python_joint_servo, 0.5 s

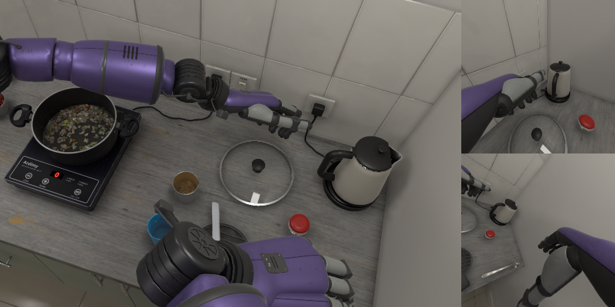R joints 134 -1 -102 96 -89 93 -84, 640 81 402, 5 -22 -97, 99 -14 8, 168, tips 26 -19 216, 37 182 218, 7 183 219, -22 184 213, -49 181 180. L joints 108 64 -117 92 -84 28 -136, 896 484 171, 12 -51 -85, -99 -15 -5, 0, tips 113 -167 140, 40 -140 183, 8 -147 195, -23 -137 185, -55 -120 159. Torso joints 526. Camera 424 -6 1214, 29 43 -85, 88 -46 7
right.servo_j([2.330, -0.017, -1.785, 1.684, -1.555, 1.615, -1.464])
right.gripper.move(0.168)
right.move_thumb(0.026, -0.019, 0.216)
right.move_index(0.037, 0.182, 0.218)
right.move_middle(0.007, 0.183, 0.219)
right.move_ring(-0.022, 0.184, 0.213)
right.move_little(-0.049, 0.181, 0.180)
left.servo_j([1.889, 1.126, -2.048, 1.602, -1.470, 0.488, -2.365])
left.gripper.move(0.000)
left.move_thumb(0.113, -0.167, 0.140)
left.move_index(0.040, -0.140, 0.183)
left.move_middle(0.008, -0.147, 0.195)
left.move_ring(-0.023, -0.137, 0.185)
left.move_little(-0.055, -0.120, 0.159)
torso.move(0.526)

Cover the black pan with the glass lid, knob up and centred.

right.servo_j([2.330, -0.016, -1.784, 1.686, -1.557, 1.614, -1.461])
right.move_thumb(0.026, -0.018, 0.216)
left.servo_j([1.999, 1.040, -2.110, 1.686, -1.717, 0.713, -2.345])
left.move_ring(-0.023, -0.138, 0.185)
